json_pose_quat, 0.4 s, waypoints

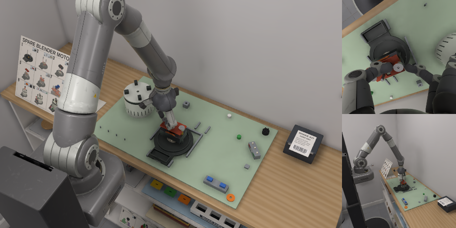R 518 -39 120, 0 0 -100, 59 81 0, 29, tips 0 -27 158, 30 125 157, 0 25 160, -30 124 157. Base. Camera -338 -505 1197, 61 31 -73, 43 -90 -2
{"arm": {"position": [0.518, -0.039, 0.120], "rotation": [0.002, 0.311, 0.950, -0.001], "gripper": 0.029, "thumb": [0.000, -0.027, 0.158], "index": [0.030, 0.125, 0.157], "middle": [0.000, 0.025, 0.160], "ring": [-0.030, 0.124, 0.157]}, "base": [0.000, 0.000, 0.000]}

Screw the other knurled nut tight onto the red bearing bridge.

{"arm": {"position": [0.518, -0.040, 0.120], "rotation": [0.002, 0.313, 0.950, -0.001], "gripper": 0.020, "thumb": [0.000, -0.022, 0.158], "index": [0.030, 0.124, 0.158], "middle": [0.000, 0.020, 0.159], "ring": [-0.030, 0.125, 0.157]}}
